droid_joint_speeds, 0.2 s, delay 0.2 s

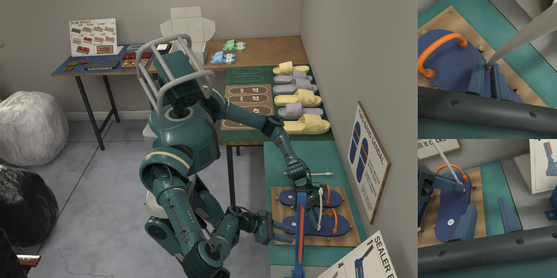R joints 81 54 -125 134 -17 -72 -70, 443 -168 94, 90 16 -42, 17 -98 -1, 36. L joints 64 15 -79 87 47 -58 29, 539 -76 66, 44 -43 -79, -70 -71 0, 12. Torso joints 403. Base. Camera 461 -937 1088, -27 76 -60, 96 27 -9

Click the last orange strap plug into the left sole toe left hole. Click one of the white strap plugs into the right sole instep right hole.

[0.00, 0.00, 0.00, 0.00, 0.00, 0.00, 0.00, 0.68, 0.00, 0.00, 0.00, 0.00, 0.00, 0.00, 0.00, 1.00, 0.000, 0.000, 0.000, 0.00]
